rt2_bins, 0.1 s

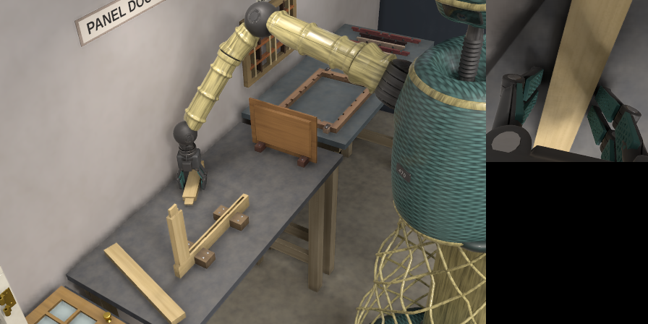R 623 -698 16, 0 -1 -100, -89 46 0, 74. Base. Camera 965 976 1397, -25 -75 -61, -93 36 -7

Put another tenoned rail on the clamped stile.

0 128 128 129 128 128 128 87 128 128 128
